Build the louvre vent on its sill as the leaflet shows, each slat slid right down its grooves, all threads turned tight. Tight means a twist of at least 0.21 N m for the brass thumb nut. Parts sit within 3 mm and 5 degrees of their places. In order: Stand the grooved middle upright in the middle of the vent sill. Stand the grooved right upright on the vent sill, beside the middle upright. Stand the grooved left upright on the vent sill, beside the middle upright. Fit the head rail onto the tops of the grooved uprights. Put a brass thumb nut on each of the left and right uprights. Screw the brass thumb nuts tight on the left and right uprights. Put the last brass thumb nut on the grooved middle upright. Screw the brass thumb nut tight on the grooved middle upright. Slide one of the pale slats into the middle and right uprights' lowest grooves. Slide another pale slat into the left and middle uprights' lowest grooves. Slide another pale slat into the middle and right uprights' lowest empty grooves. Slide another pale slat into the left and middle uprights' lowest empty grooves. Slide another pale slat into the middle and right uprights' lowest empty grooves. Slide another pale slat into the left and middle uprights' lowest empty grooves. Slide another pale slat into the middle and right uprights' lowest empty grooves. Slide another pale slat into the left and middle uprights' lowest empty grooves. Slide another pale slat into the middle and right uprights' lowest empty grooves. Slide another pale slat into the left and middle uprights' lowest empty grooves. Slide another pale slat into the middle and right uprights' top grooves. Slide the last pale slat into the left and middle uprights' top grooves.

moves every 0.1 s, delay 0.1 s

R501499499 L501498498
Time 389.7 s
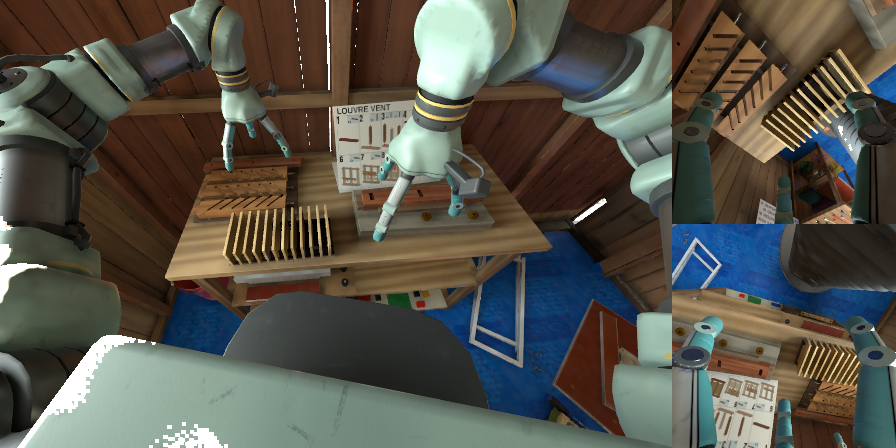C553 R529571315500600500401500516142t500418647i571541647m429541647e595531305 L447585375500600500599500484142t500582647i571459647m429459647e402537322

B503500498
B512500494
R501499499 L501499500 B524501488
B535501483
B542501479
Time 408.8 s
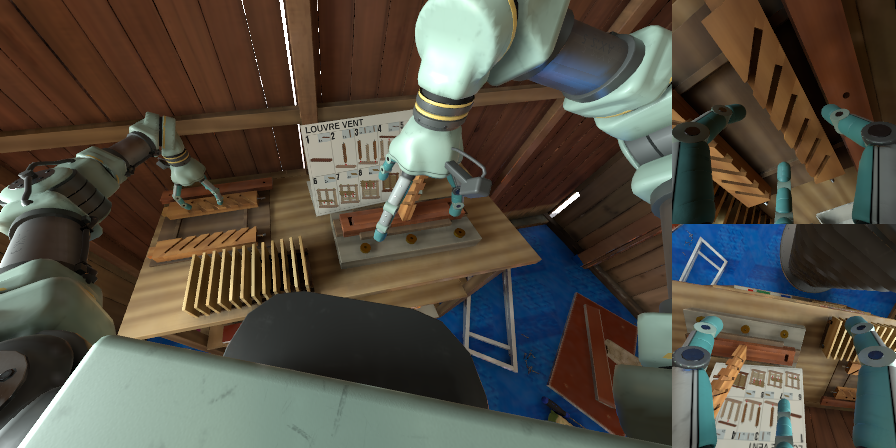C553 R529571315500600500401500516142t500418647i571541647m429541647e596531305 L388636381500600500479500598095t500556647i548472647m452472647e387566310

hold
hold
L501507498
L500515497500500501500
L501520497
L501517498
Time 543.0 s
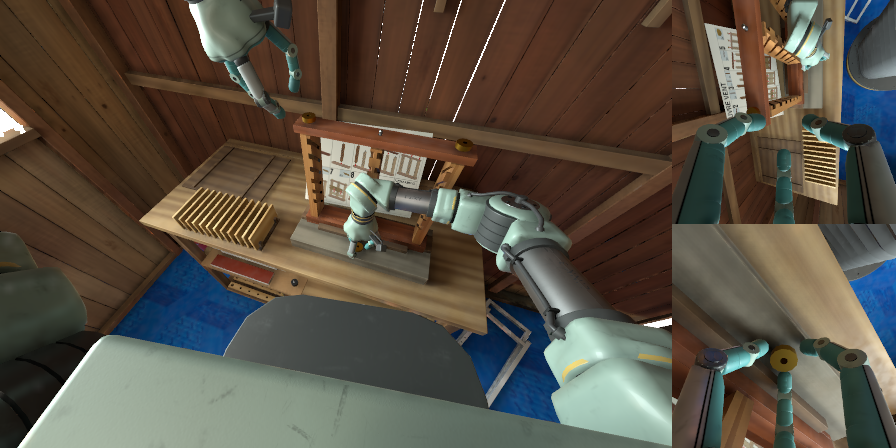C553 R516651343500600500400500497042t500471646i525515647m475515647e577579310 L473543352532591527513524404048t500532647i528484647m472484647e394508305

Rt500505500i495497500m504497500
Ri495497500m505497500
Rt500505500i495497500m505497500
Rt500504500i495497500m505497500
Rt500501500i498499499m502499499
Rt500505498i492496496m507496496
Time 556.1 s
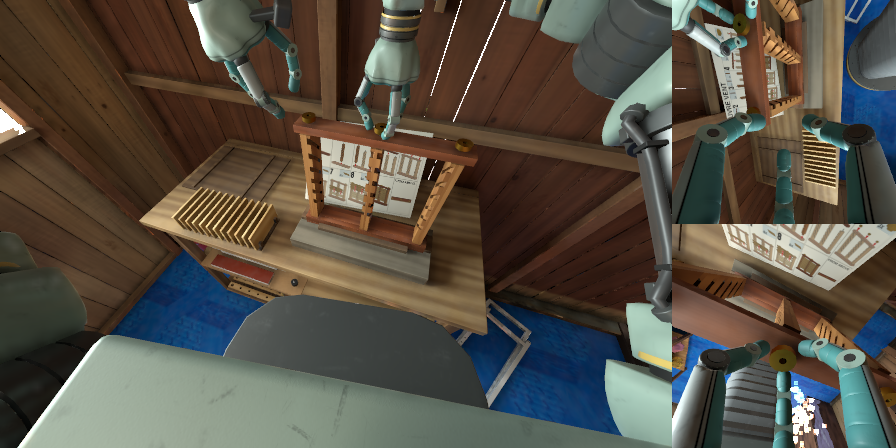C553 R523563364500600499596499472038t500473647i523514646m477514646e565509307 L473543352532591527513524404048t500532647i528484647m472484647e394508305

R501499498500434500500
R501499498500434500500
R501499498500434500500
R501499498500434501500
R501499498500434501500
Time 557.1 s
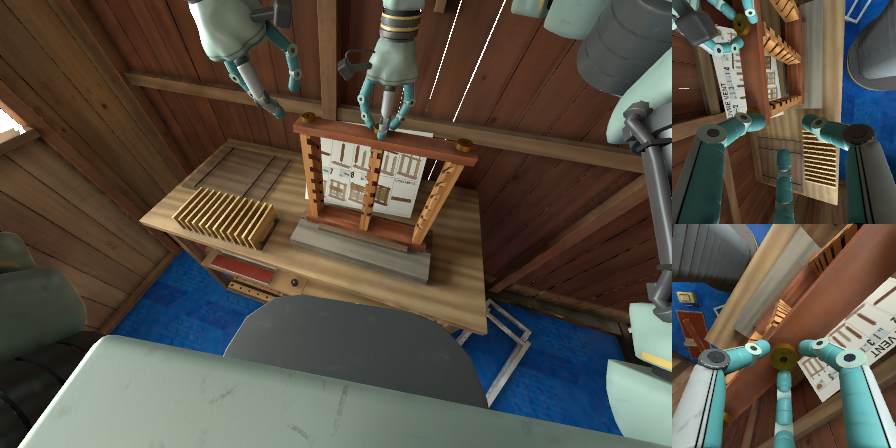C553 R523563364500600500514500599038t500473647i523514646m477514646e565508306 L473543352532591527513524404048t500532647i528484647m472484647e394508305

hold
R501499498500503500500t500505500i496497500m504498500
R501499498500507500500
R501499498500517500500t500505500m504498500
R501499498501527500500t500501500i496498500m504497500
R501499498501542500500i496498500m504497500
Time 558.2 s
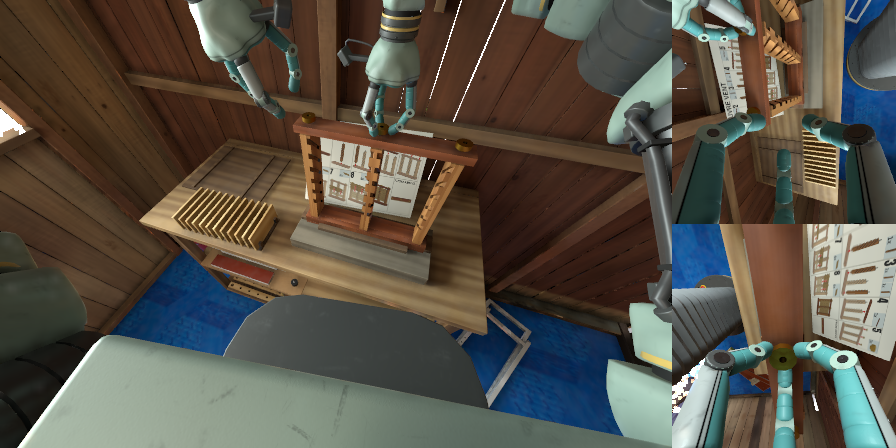C553 R523563363500600500585500553025t500478647i517510646m484511646e565508306 L473543352532591527513524404048t500532647i528484647m472484647e394508305

R500499498500564500500t500520490i479487487m520485486e498506503
R500498498501564500500t500521489i477485485m523483484
R500498498501564500500t500523488i475483483m525482481
R501498498501564499500m525481481
R501498498500564500500
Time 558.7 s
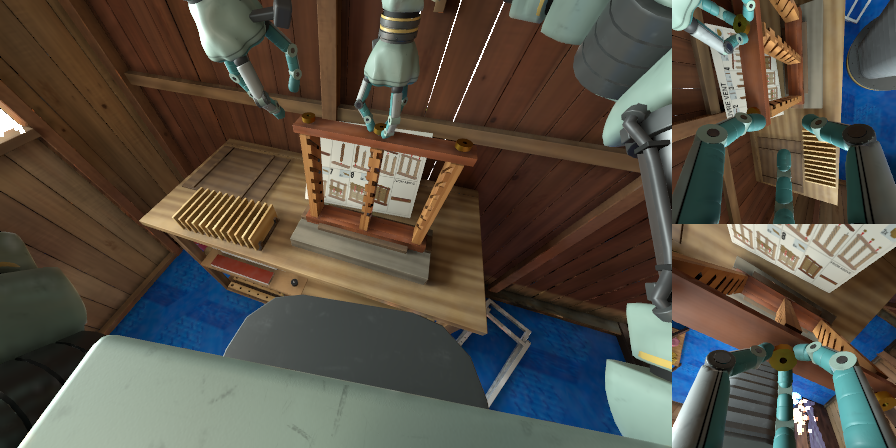C553 R523563363500600500591499458023t500479646i516511645m485511646e566509307 L473543352532591527513524404048t500532647i528484647m472484647e394508305

R500498499500565500500
R500498499500565500500
R501498499500564500500
R501498498500564499500
R501498498500564499500
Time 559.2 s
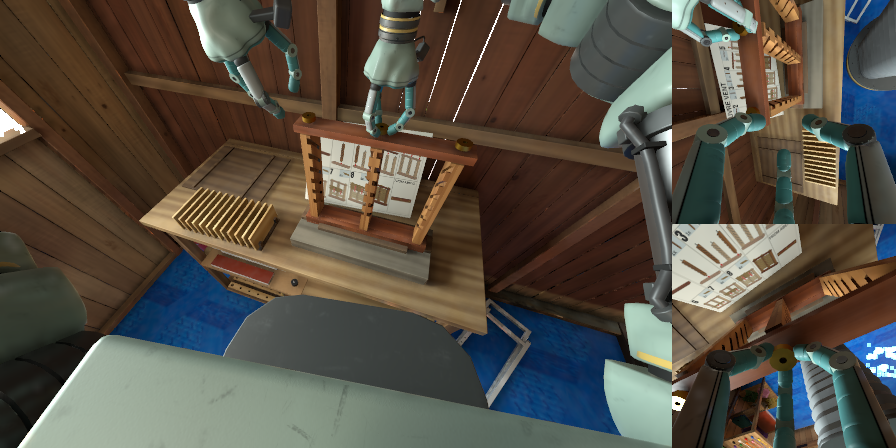C553 R523563363500600499515499401023t500479646i516510645m485511646e565510307 L473543352532591527513524404048t500532647i528484647m472484647e394508305

R501499498500565499500t500518492i482487489m518483488
R501498499501564500500t500519491i481486488m519483487e499508504
R502498499501564500500t500521489i478484485m521481484
R502499499500564500500t500524487i476483483m524480481
R502499498500564500500
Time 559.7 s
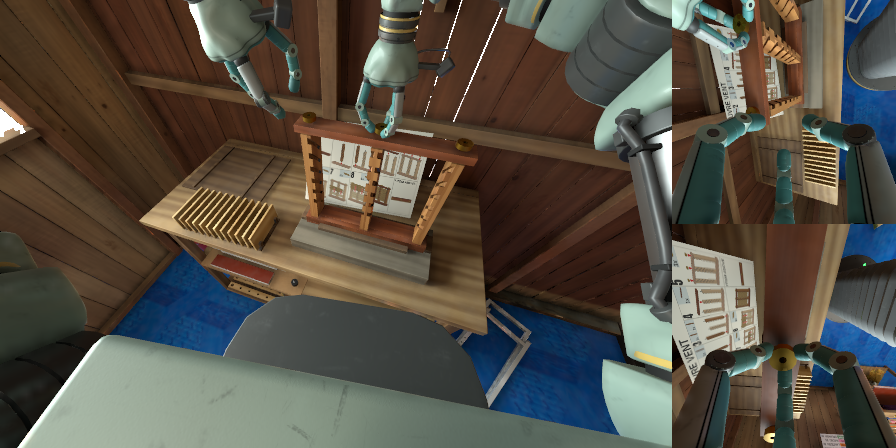C553 R523563364500600500426500433023t500479646i516510646m484510646e566511308 L473543352532591527513524404048t500532647i528484647m472484647e395508305

R502499498500564500500
R502498498500564500500
R503498498500565500500
R503498498500565500500
R503498498500565500500
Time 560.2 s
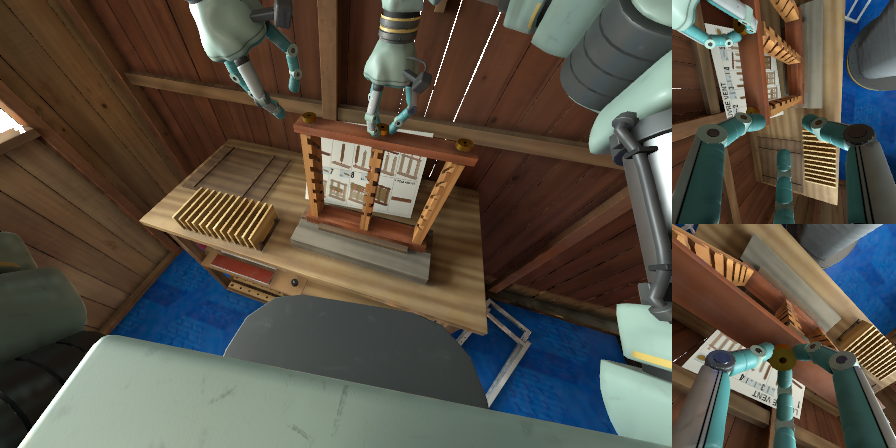C553 R523563364500600499403500525023t500479646i516510645m485510646e567513308 L473543352532591527513524404048t500532647i528484647m472484647e395508305

R503498498500564500500
R502498497501560500500
R502498497501542500500
R502498497500521500500
R502498497500506500500
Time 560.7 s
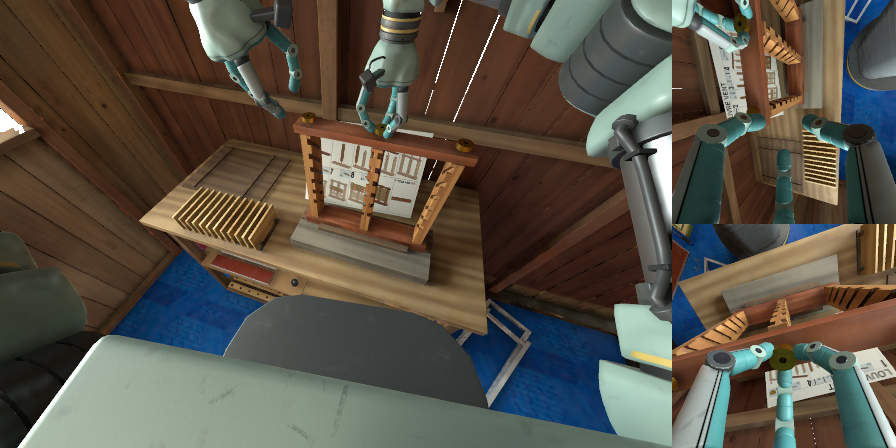C553 R523563364500600500461500592023t500479646i516510645m485510646e568514309 L473543352532591527513524404048t500532647i528484647m472484647e395508305

Rm523479482
hold
R502498498500499500500t500518491i482486488m519486487
R501497497500495500500t500506498i494495497m506494497
R501497496500487500500t500499500i501500500m499500500
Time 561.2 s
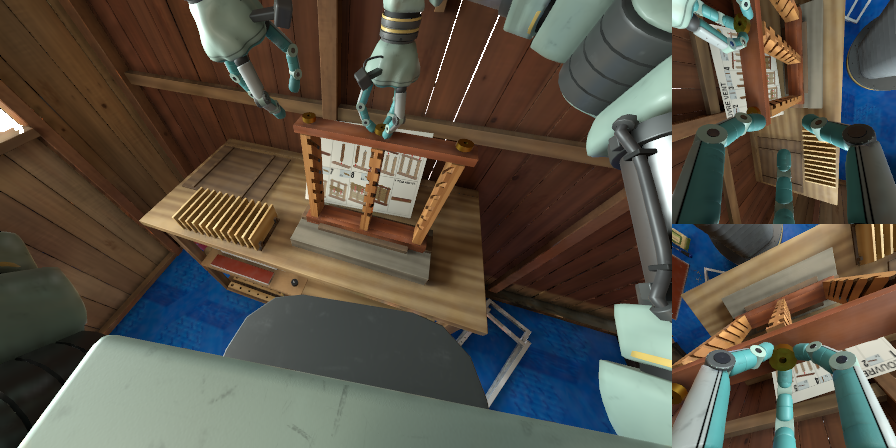C553 R523563364500600500466500594023t500479646i516510646m485510646e568514309 L473543352532591527513524404048t500532647i528484647m472484647e395508305

R501497496500468500500t500498500i502501500m498501500
R502498497500450500500t500497500i502501500m498501500
R501498497500438500500t500496500i503501500m497502500
R501499498500435500500t500497500
R500499498500434500500i502500499
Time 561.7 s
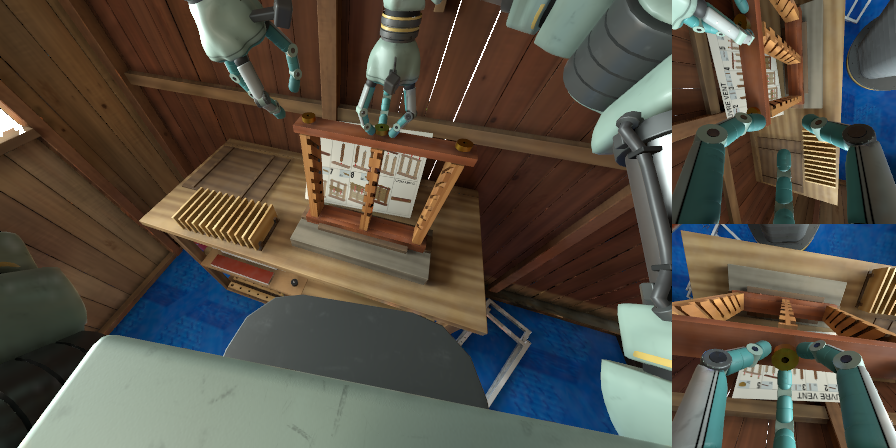C553 R523563363500600500418500557033t500474647i520513646m480512646e567513308 L473543352532591527513524404048t500532647i528484647m472484647e394508305

R501499498500434500500i501500499m500500499
R501499498500434500500i501500500m498501500
R501499498500434500500i501500501
R501499498500434500500i502500501m497501501
R501498498500434500500
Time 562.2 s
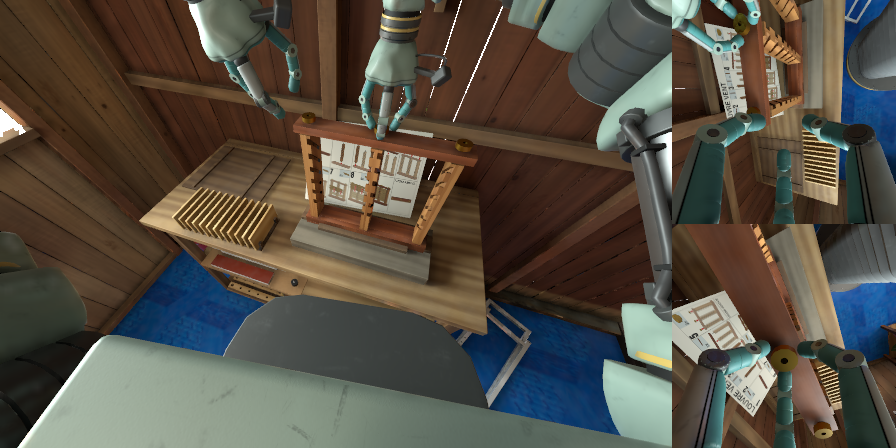C553 R523563363500600500405500470036t500473647i522513646m479513646e567511308 L473543352532591527513524404048t500532647i528484647m472484647e394508305

R501498498500434500500
R501499498500434500500
R501499498500434500500
R501499498500433501500
R501499498499433500500
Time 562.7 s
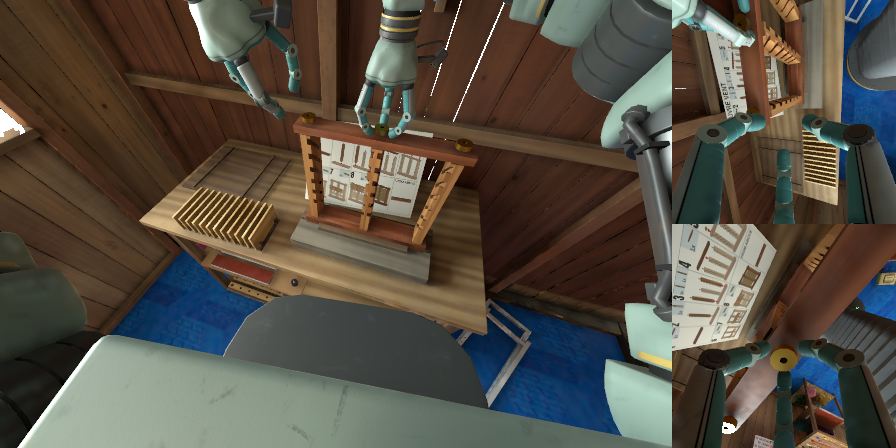C553 R523563363501600500486500401037t500473647i523513646m477514647e566510307 L473543352532591527513524404048t500532647i528484647m472484647e394508305

R501499498500434500500
R501499498500434500500
R501499498500434501500
R501499498500434501500
R501499498500434500500
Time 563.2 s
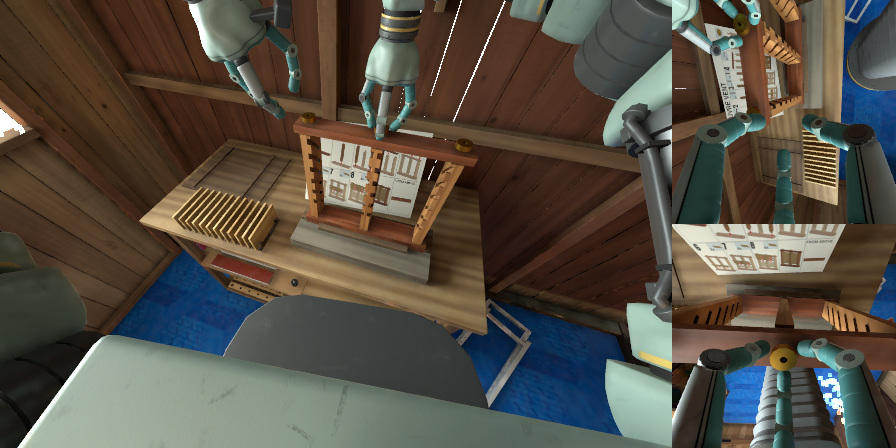C553 R523563363500600499577499436037t500473647i523513646m477514647e566509307 L473543352532591527513524404048t500532647i528484647m472484647e394508305

R501498498500434500500
R501499498500434500500
R501499498500434501500
R501499498500434501500
R501499498500434500500
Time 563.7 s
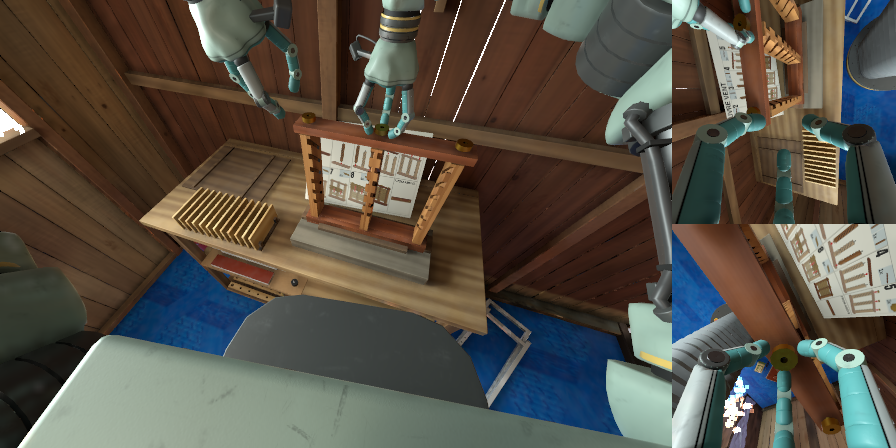C553 R523563363500600500597500522037t500473647i523513646m477514647e565508306 L473543352532591527513524404048t500532647i528484647m472484647e394508305

R501499498500434500500
R501499498500434500500
R501499498500437501500
R501499498500456500500
R501499498500478500500
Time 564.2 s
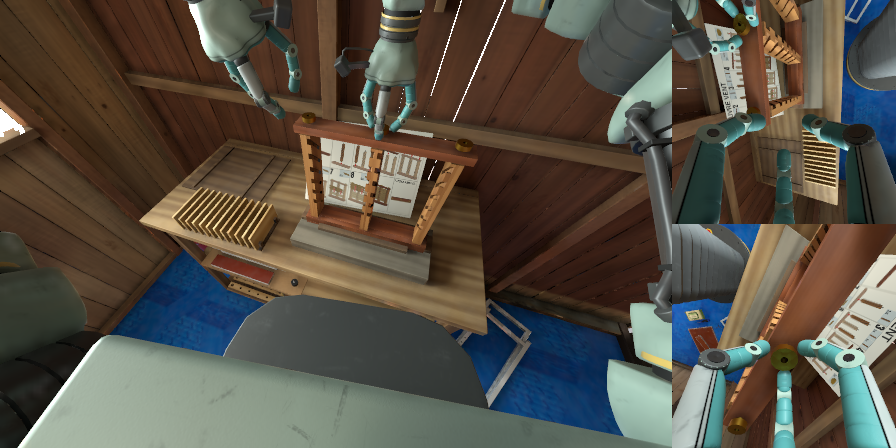C553 R523563363500600500525500597037t500473647i523513646m477514647e565508306 L473543352532591527513524404048t500532647i528484647m472484647e394508305

hold
hold
hold
R501499498500503500500t500505500i496498500m505497500
R501499498500507500500
R501499498500517500500t500505500i496498500m505497500
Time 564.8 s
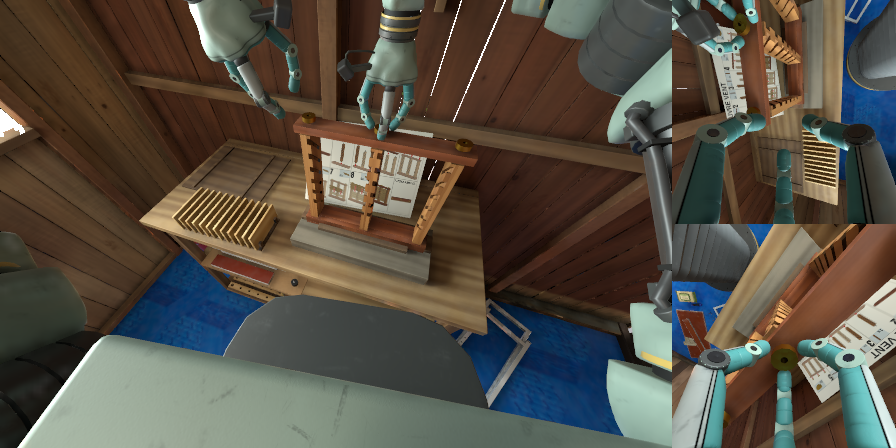C553 R523563363500600500514500599037t500473647i523513646m477514647e565508306 L473543352532591527513524404048t500532647i528484647m472484647e394508305

R501499498500528500500t500505500i496498500m505497500
R501499498501542500500t500505500i500501500m501499500
R501499498501554500500t500505498i494497497m507495496
R501499498501561500500t500513493i483490490m517488489
R501499499500564500500t500516491i478487487m521485486
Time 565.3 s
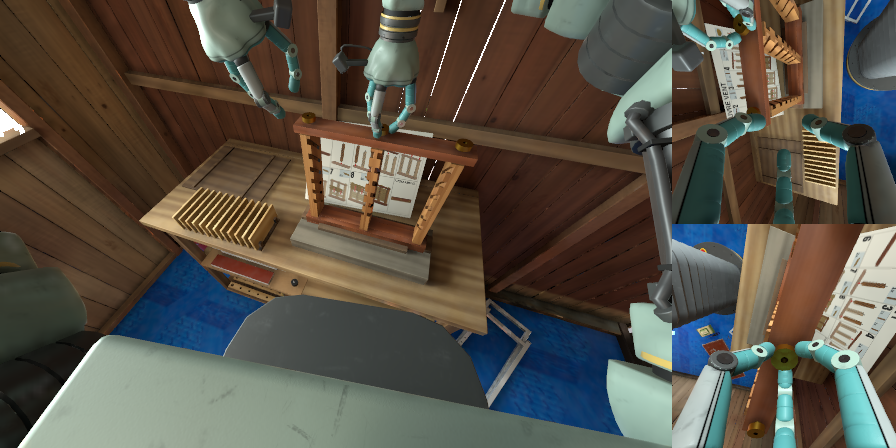C553 R523563363501600500551500586028t500480647i520512647m482512648e565508306 L473543352532591527513524404048t500532647i528484647m472484647e394508305

R501499499500564500500t500518491i477487487m522484486
R500498499500564500500t500520489i475486485m524483484
R501498498501564500500t500522488i473485483m526482481e499506504
R501498498501564500500i474485483
R501498499501564500500m526481481
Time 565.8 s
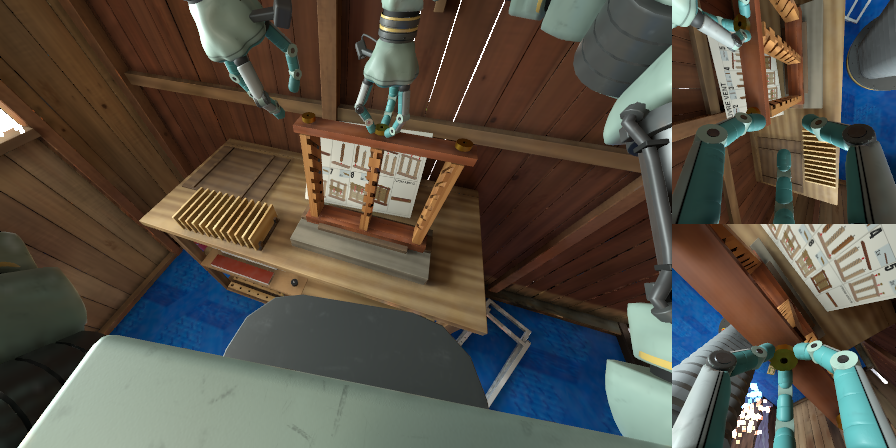C553 R523563364500600499600500496024t500480646i517510645m484511646e565509307 L473543352532591527513524404048t500532647i528484647m472484647e394508305

R501498499500564500500
R501498499500565500500
R501498498500565499500
R501498498500564499500
R502498498500564499500
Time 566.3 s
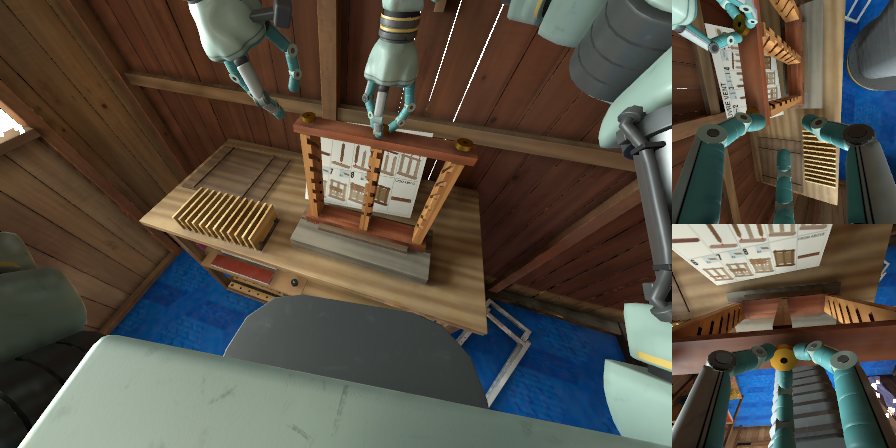C553 R523563364500600499551499414023t500480646i517510645m484511646e565510307 L473543352532591527513524404048t500532647i528484647m472484647e394508305

R502498498501564500500
R502498498501565500500
R502498498500564500500
R502498498500564500500t500522488m525480482
R502498498500564500500
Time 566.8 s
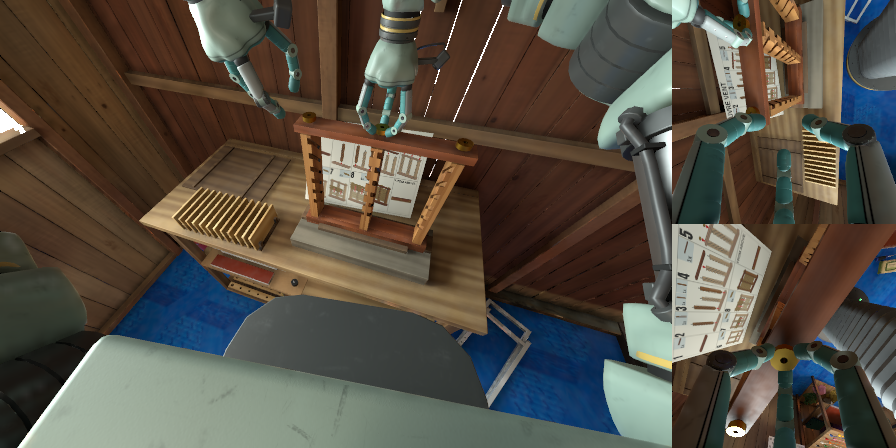C553 R523563364500600500457500410023t500480646i517510645m484511646e566510307 L473543352532591527513524404048t500532647i528484647m472484647e395508305

R502498497500565499500
R502498497500565500500
R502498497500564500500
R502498497500564500500e500508504
R502498497500564500500
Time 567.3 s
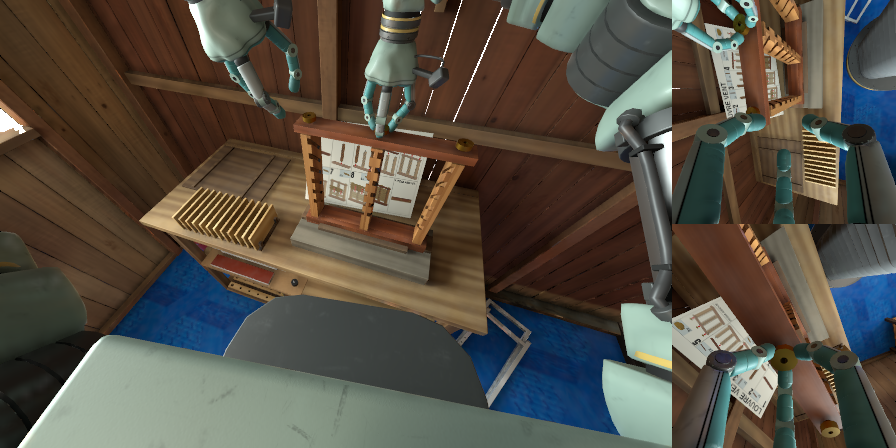C553 R523563364500600499401500486023t500480646i517511645m484511646e567511308 L473543352532591527513524404048t500532647i528484647m472484647e395508305

R502498497500565500500i475483484
R502498497500564500500
R502498497500564499500
R501498497500561500500
R501498497500543500500
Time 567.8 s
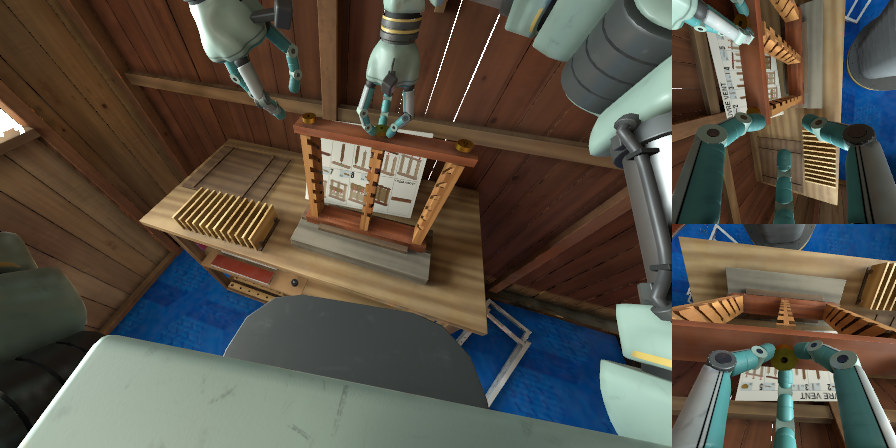C553 R523563363500600499434500575024t500480646i518510646m484511646e568514308 L473543352532591527513524404048t500532647i528484647m472484647e395508305

Ri474484483m524479482
hold
R501498498
hold
hold
R501498498500495500500t500518491i480488488m519485488
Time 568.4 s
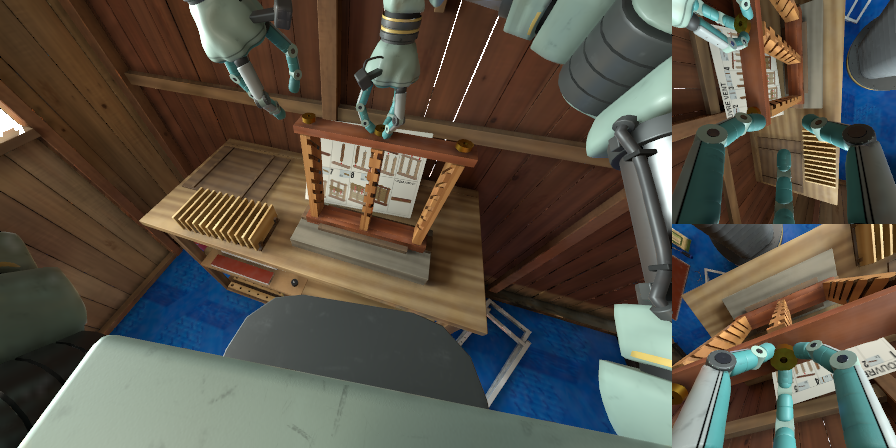C553 R523563363500600499466500594023t500480646i518510646m484511646e568514309 L473543352532591527513524404048t500532647i528484647m472484647e394508305

R501498498500488500500t500506498i493496497m507494497
R501498498500469500500t500499500i501500500m499500500
R501499498501451500500t500498500i502500500m499501500
R502499498501438500500t500497500i503501500m498502500
R502499498500435500500t500497499i503501499m497502499
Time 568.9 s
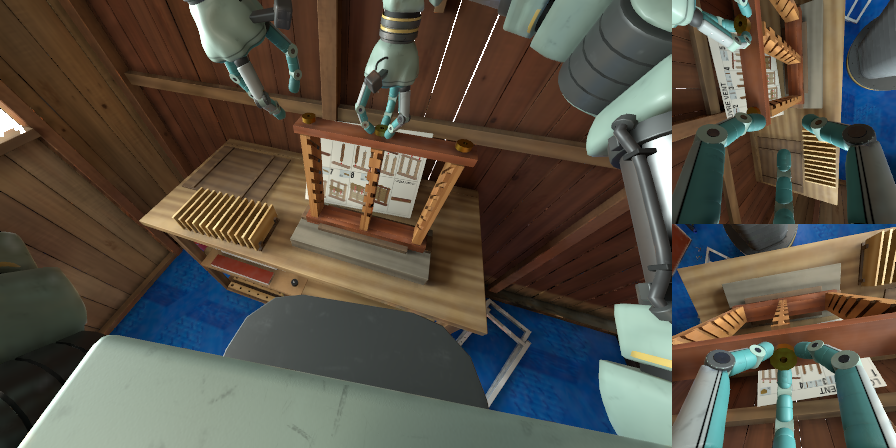C553 R523563363500600499446501584027t500478647i519511646m482511647e567514309 L473543352532591527513524404048t500532647i528484647m472484647e394508305

R501499498500434500500t500497499
R500499498500434501500t500498500i502501500m497502500
R500499498500433501500
R501499498500434501500t500499501i501501501m498500501
R502499498500434500500
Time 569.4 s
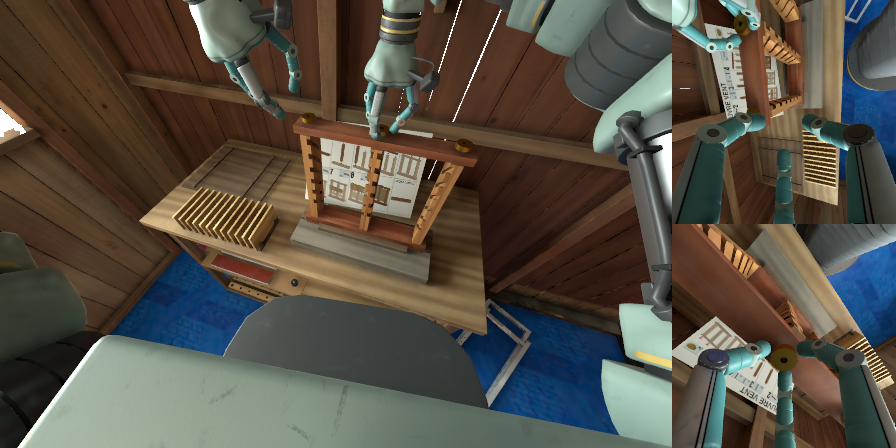C553 R523563363500600500400500500035t500474646i522512646m479514646e567512308 L473543352532591527513524404048t500532647i528484647m472484647e394508305

R502499498500434500500
R501499498501433500500m499500500
R501499498501433501500
R501499498500434501500
R501498498500434501500
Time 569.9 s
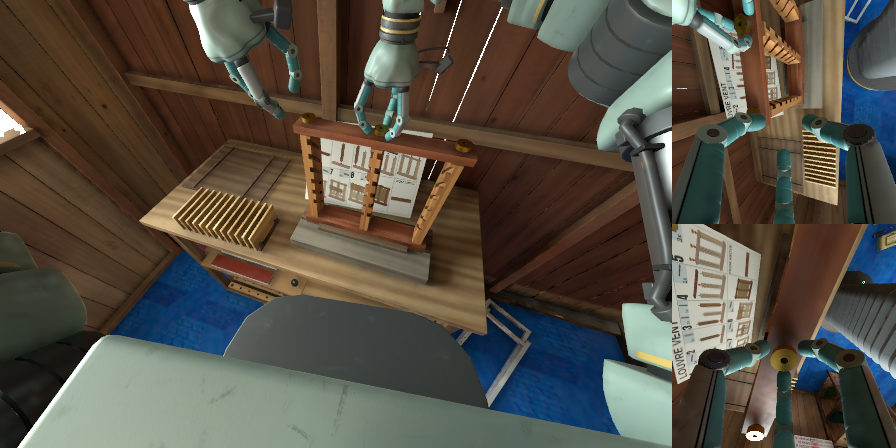C553 R523563363500600499457499410037t500473647i523513646m477514647e566511307 L473543352532591527513524404048t500532647i528484647m472484647e394508305

R501498498500434500500
R501499498501434500500
R501499498501434500500
R501499498500434501500
R501499498500434501500
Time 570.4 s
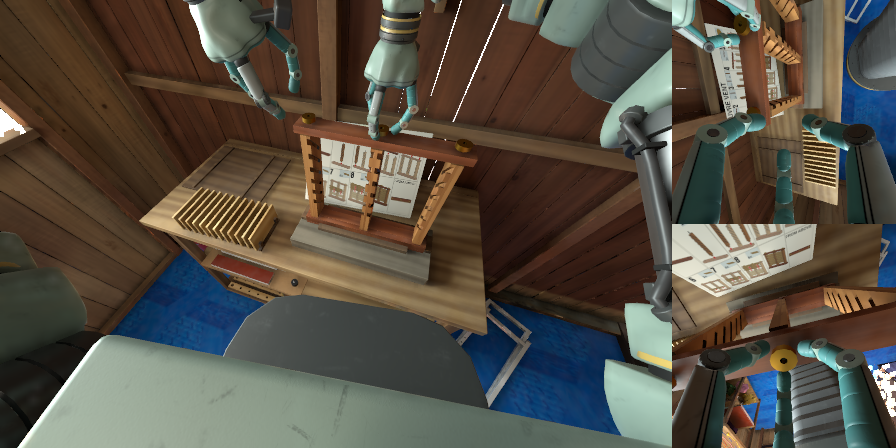C553 R523563363500600499554499416038t500473647i523513646m476514647e566510307 L473543352532591527513524404048t500532647i528484647m472484647e394508305

R501499498500434501500
R501499498500433500500
R501499498500433500500
R501499498500434500500
R501499498500434501500
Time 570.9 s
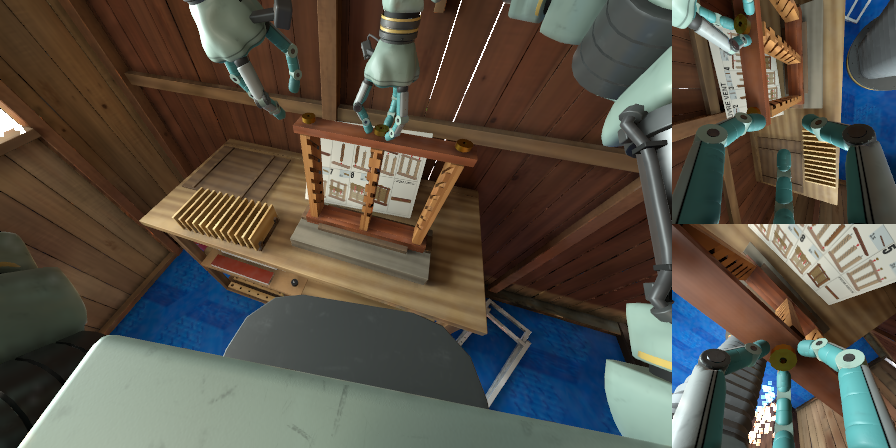C553 R523563363501600499600500503038t500473647i523513646m476514647e565509307 L473543352532591527513524404048t500532647i528484647m472484647e394508305

R501498498500434501500
R501499498500434501500
R501499498500434501500
R501499498500437501500
R501499498501456500500
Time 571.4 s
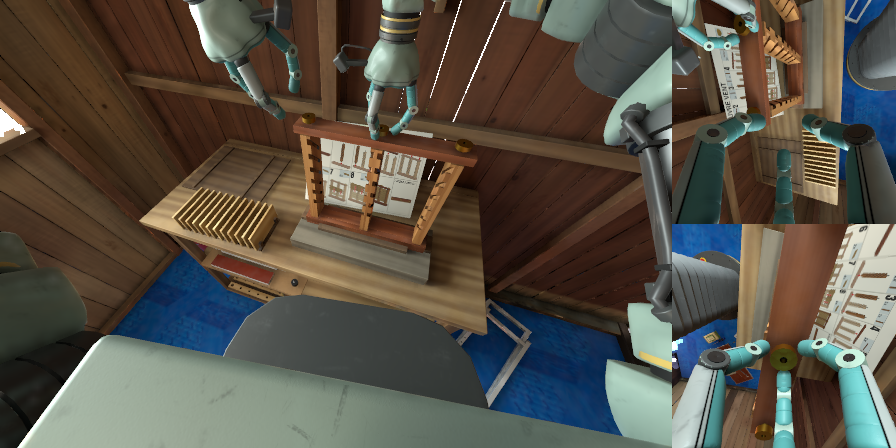C553 R523563363500600499559501581038t500473647i523513646m476514647e565509307 L473543352532591527513524404048t500532647i528484647m472484647e394508305

R501499498501478500500
R501499498
hold
hold
R501499498500503500500t500505500i497498500m504498500
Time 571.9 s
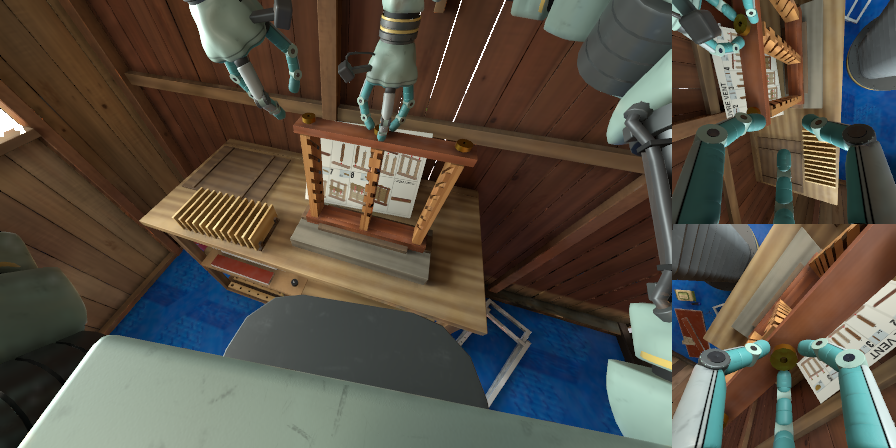C553 R523563364500600500513500599038t500473647i523513646m476514647e565508306 L473543352532591527513524404048t500532647i528484647m472484647e394508305

R501499498500508500500i496498500m505497500
R501499498500517500500t500506500i496498500
R501499498500527500500t500506500i496498500m505497500
R501499498500542500500t500501500i496498500m505497500
R501499498500554500500t500502499i499499500m502499499
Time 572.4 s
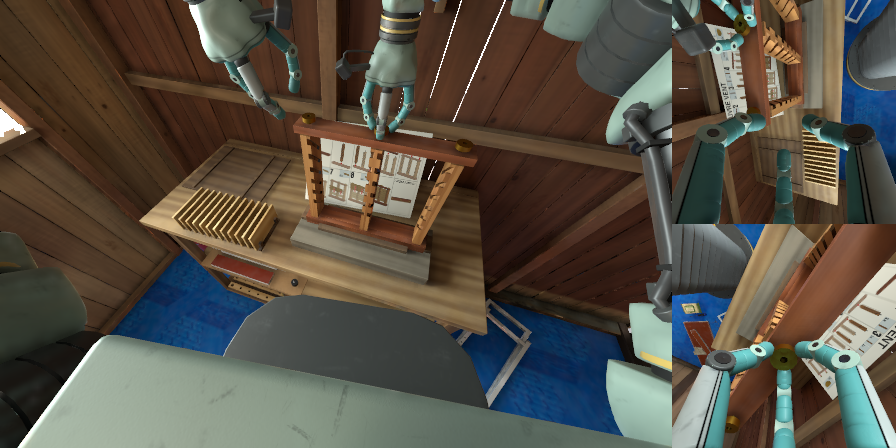C553 R523563363500600500526500597029t500478647i520511647m481511647e565508306 L473543352532591527513524404048t500532647i528484647m472484647e394508305

R501500498500562500500t500511495i488493494m512492493
R501500498501564500500t500520490i478488487m521486486
R501499498501564500500t500525486i471484480m528482480
R501498499501564500500i472484482m527483481
R501498499500564500500t500524487i473484482e498507503
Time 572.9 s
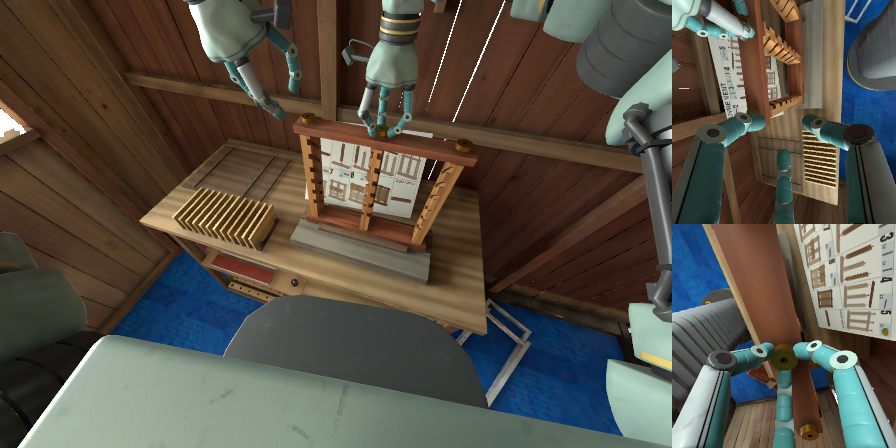C553 R523564363500600500590500544024t500480646i518510646m483511646e566509306 L473543352532591527513524404048t500532647i528484647m472484647e394508305

R501498498500564500500t500521489i477485485m523484484
R501498498500564500500t500522489i475484484m525482483
R501498498501565500500t500524487i474483482m526481481
R501498498501565500500
R502498498501565500500
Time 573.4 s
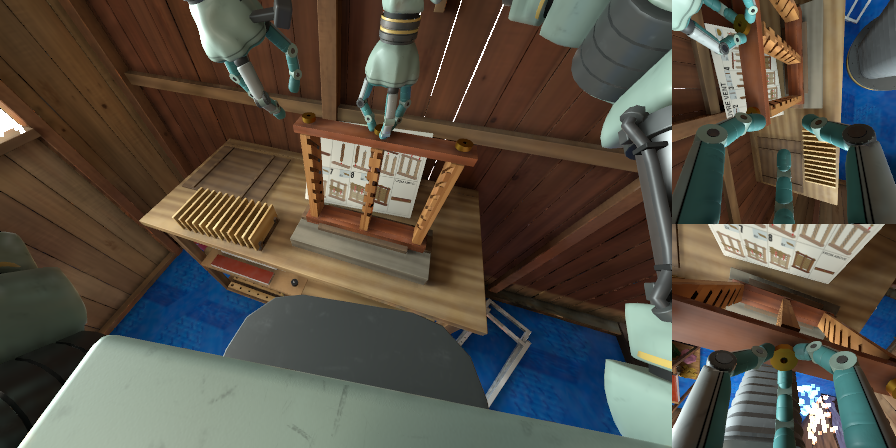C553 R523563363500600500581500441024t500480646i517511646m483511646e566510307 L473543352532591527513524404048t500532647i528484647m472484647e394508305

R502498498500564500500
R502498498500564500500
R501498498500564500500
R501498498500565500500
R502498498500565500500
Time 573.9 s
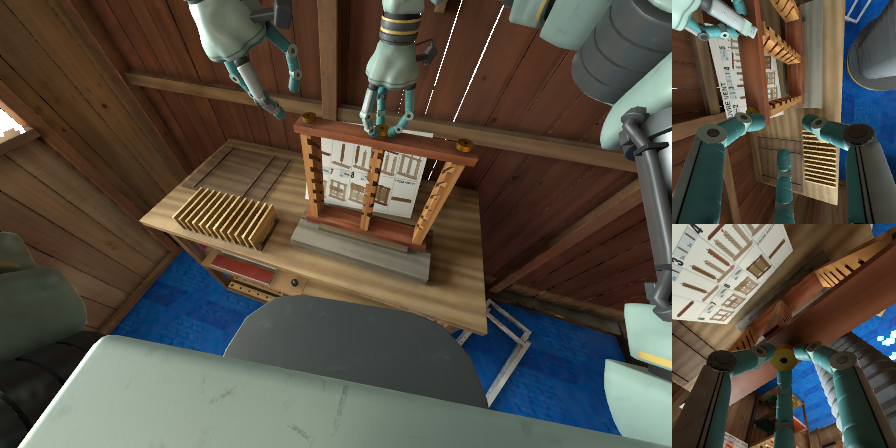C553 R523564363500600500496500400023t500480646i517511646m483511646e567510307 L473543352532591527513524404048t500532647i528484647m472484647e395508305

R502498498500565500500
R502498497500564499500
R502498497500564499500
R502498498500564500500
R502498498501565500500
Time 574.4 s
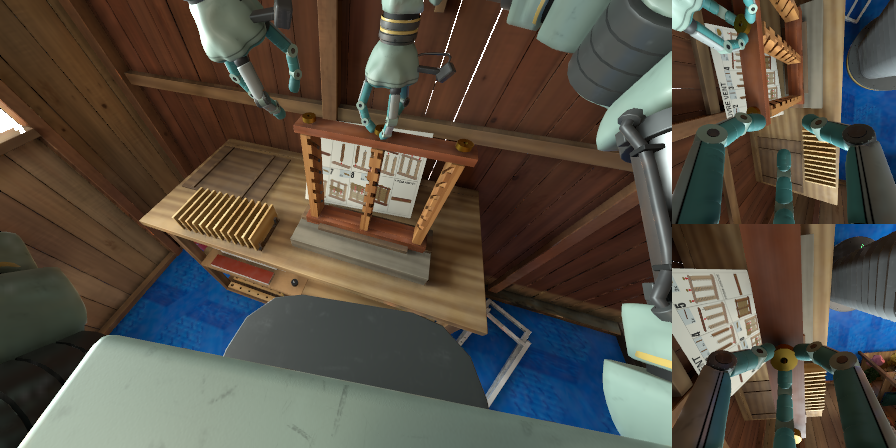C553 R523564363501600500419500441023t500480646i517511646m483511646e567511307 L473543352532591527513524404048t500532647i528484647m472484647e395508305

R502498498500565500500
R501498497500564500500t500523488i475482482m525480482
R501498498500564500500
R501498498500564500500e498509504
R502498498500565500500
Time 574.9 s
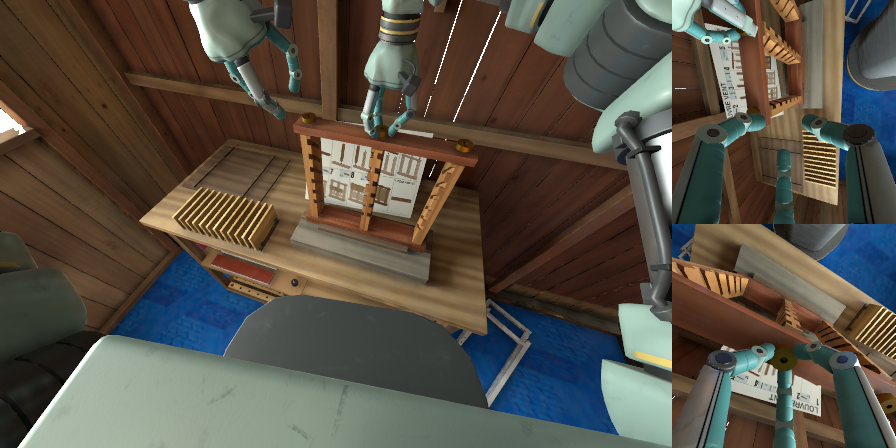C553 R523564363500600499406501535024t500480646i517511646m483511646e567512308 L473543352532591527513524404048t500532647i528484647m472484647e395508305

R502498497500561500500
R501498497500542500500
R501498497500521500500
hold
Rt500519491i481486488m519485488
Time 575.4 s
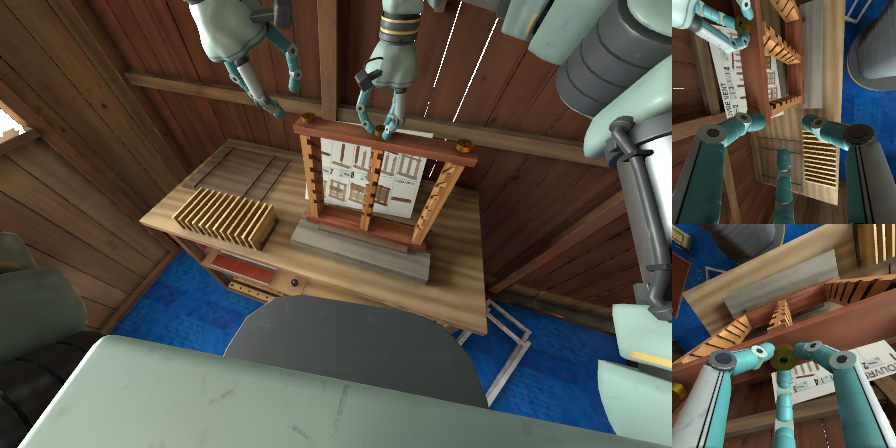C553 R523564363500600499465501594024t500480646i517510646m483510646e567515309 L473543352532591527513524404048t500532647i528484647m472484647e394508305

Rt500518491
R501498498501499500500t500513494i486490492m513489492
R501498498500495500500t500505498i495496498m505496498
R501499498500488500500t500499500i501500500m500501500
R501499497500469500500t500498500i502501500m499501500
R501499498500451501500t500497500i503501500m498501500
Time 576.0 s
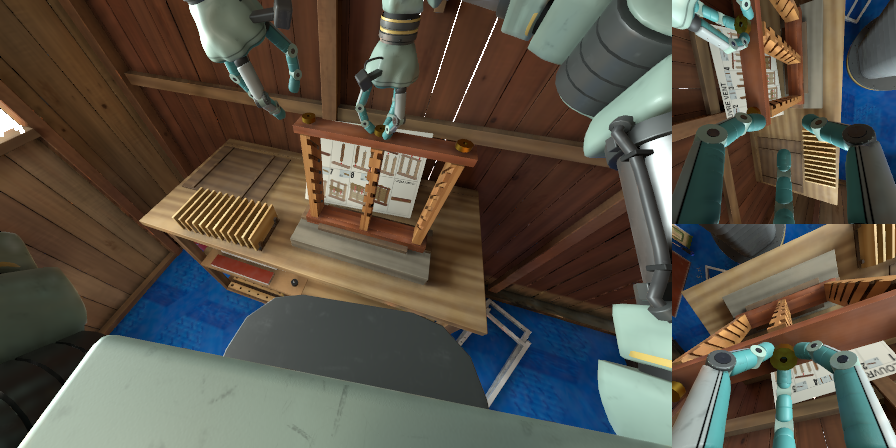C553 R523564363500600499464501593026t500479647i518511646m482510646e567514309 L473543352532591527513524404048t500532647i528484647m472484647e394508305

R501499498500438501500t500497500i503501500m497502500
R501499498500435501500t500496500i504502500m496502500
R501499498500434501500i503501500
R501499498500434500500
R501499498500434500500
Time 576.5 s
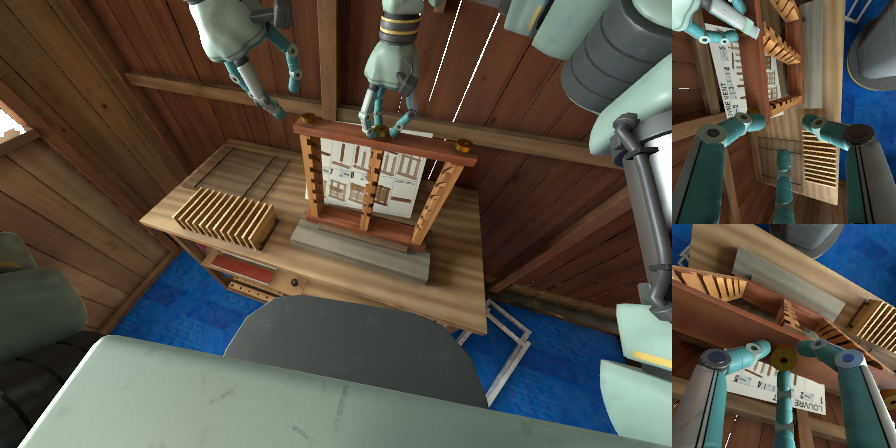C553 R523564363500600499405500530036t500473647i523513646m478513647e567513308 L473543352532591527513524404048t500532647i528484647m472484647e394508305

R501499498500433501500
R501499498500433501500
R501499498500434501500
R501498498500434500500
R501499498500434500500
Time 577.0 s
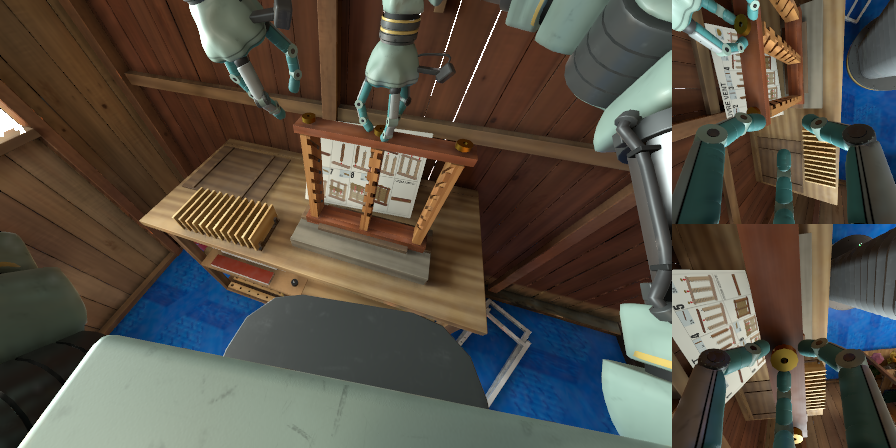C553 R523564363500600499425499434038t500473647i524513646m477513647e566512308 L473543352532591527513524404048t500532647i528484647m472484647e394508305

R501499498500433501500
R501499498500434501500
R501498498500434501500
R501498498500434501500
R501499498500433501500
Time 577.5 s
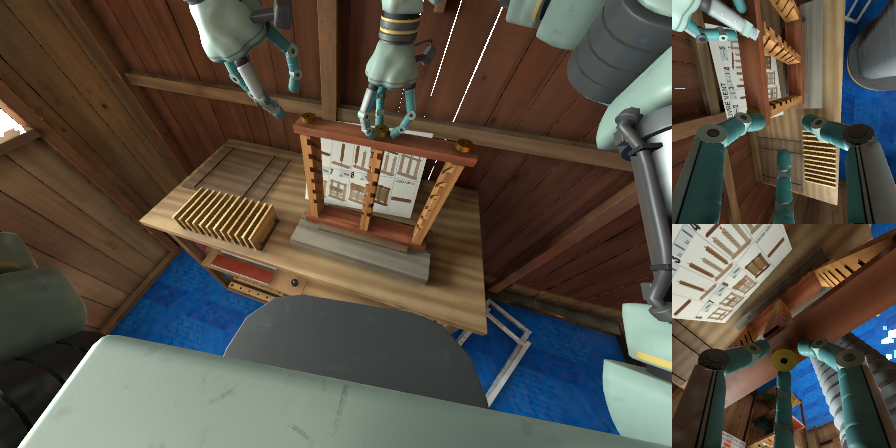C553 R523564363500600499516498401038t500473647i524513646m477513647e565510307 L473543352532591527513524404048t500532647i528484647m472484647e394508305

R501499498500433501500
R501499498500434500500
R501499498500434500500
R501499498500434501500
R501499498500434501500
